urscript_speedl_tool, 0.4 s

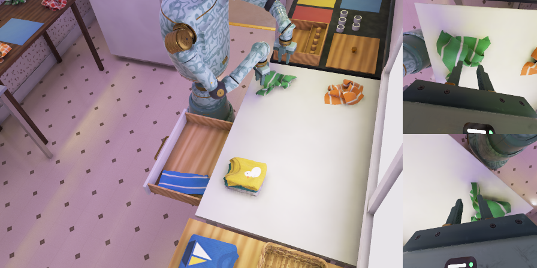R 161 1352 1382, 0 100 -1, -46 0 89, 34. L 303 1329 1501, 0 100 -2, 85 -1 -53, 34. Base. Camera 2279, -9 79 61, 99 11 0

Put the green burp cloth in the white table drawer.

speedl(in_tool([0.000, 0.000, 0.000, 0.00, 0.00, 0.00]), a=5) # right
rq_move(176) # right
speedl(in_tool([0.000, 0.000, 0.000, 0.00, 0.00, 0.00]), a=5) # left
rq_move(177) # left
set_base([-0.007, 0.001, 0.118])
